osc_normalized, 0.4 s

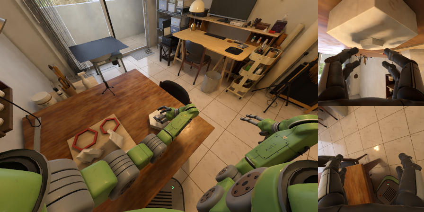R 399 -519 192, 44 -15 -88, -81 -48 -33, 126, tips 18 -74 147, 18 74 147, -18 74 147, -18 -74 147. L 551 22 78, 26 78 -57, -95 32 0, 59, tips 18 37 147, 18 -37 147, -18 -37 147, -18 37 147. Base. Camera 109 0 733, 63 2 -78, 4 -100 0

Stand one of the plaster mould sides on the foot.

[0.000, 0.000, 0.000, 0.000, 0.000, 0.000, -1.00, 0.000, 0.000, 0.000, 0.000, 0.000, 0.000, 0.000, 0.000, 0.000, 0.000, 0.000, 0.000, 0.000, -0.004, 0.211, 0.000, 0.000, 0.000, 0.08, 0.000, 0.000, 0.000, 0.000, 0.000, 0.000, 0.000, 0.000, 0.000, 0.000, 0.000, 0.000, 0.000, 0.000, 0.000]
